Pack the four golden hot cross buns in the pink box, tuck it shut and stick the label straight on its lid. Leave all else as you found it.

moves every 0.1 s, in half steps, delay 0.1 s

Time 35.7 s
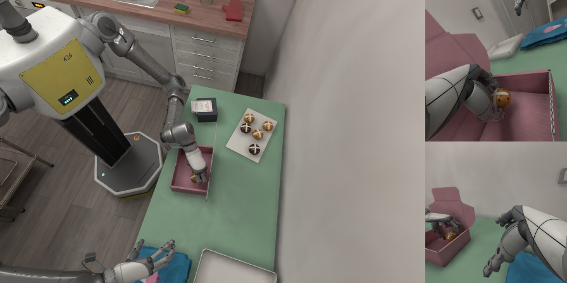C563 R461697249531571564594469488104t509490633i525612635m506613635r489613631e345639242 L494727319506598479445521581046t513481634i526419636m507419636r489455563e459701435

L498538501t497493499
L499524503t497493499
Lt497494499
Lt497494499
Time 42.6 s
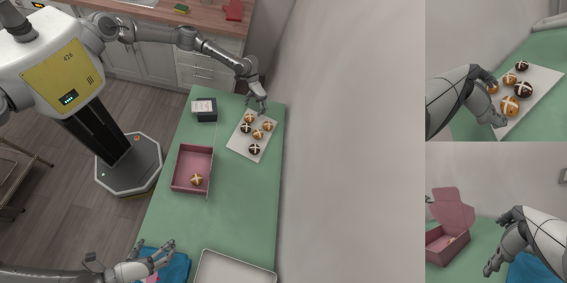C563 R461697250531571564594469488104t509490633i525612635m506613635r489613631e345639242 L566717414494597476430513570081t511497634i525400636m507400636r489456571e473665483

hold
L498498501
hold
L497508499t501497500i500502500m500503500
L495528496t501495500i500503500m500505500
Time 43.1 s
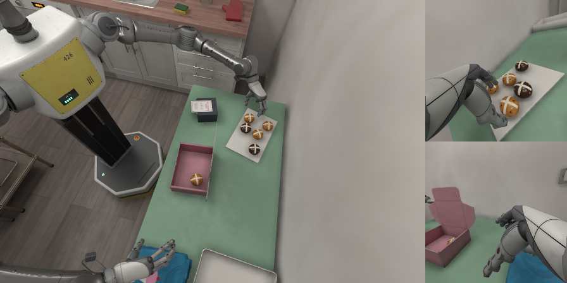C563 R461697250531571564594469489104t509490633i525612635m506613635r489613631e345639242 L566717414494597476430513570081t511497634i525400636m507400636r489456571e473666483

L492546491i500503500
L493556488t501495500i500504500m500505500
L493554488t501496500i500504500m500505500
L494544490t501496500i500504500m500505500
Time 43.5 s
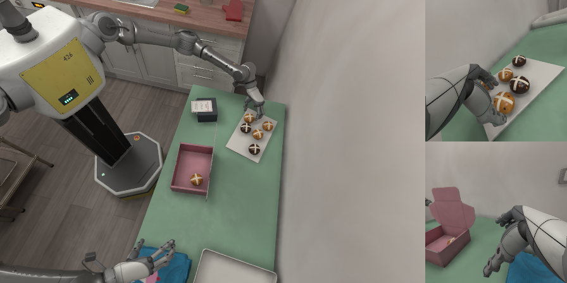C563 R461697250531571564594469488104t509490633i525612635m506613635r489613631e345639242 L565728412494597476430513570070t512491634i525405636m507406636r489456571e473670480

L494528494t501496500i500504499m500505499
L496510498t501496500i500504499m500506499
Lt501496500i500505500m500505500
Lt501496500i500506500m500505500
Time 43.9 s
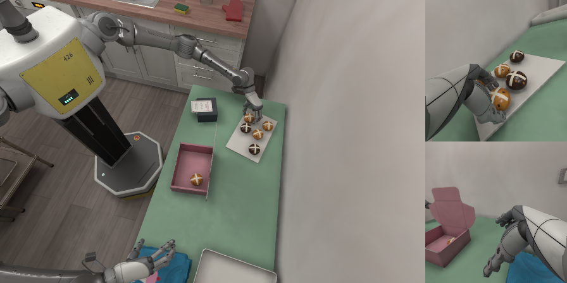C563 R461697250531571564594469489104t509490633i525612635m506613635r489613631e345639242 L565733411494597476430513570059t512487634i525410635m507413635r489456571e472673477

L498498501t500501500m500499500
Li500505500m500499500
Lt500498500i500500501m500501500
Lt501492499i500501500m500504499r500500498
Lt501492500r500500497
L497484502t500493500i500503500m500504500r500500497
